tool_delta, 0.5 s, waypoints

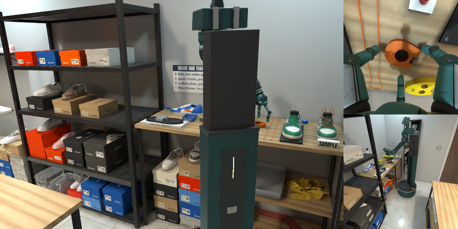R 549 504 1632, 0 100 0, -68 0 74, 104, tips 0 -60 153, 52 30 153, -52 30 153. Base. Camera 559, -1 27 96, 100 3 0

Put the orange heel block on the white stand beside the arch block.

R500501532500500490499t500500500i501501500m500500500 B500500500
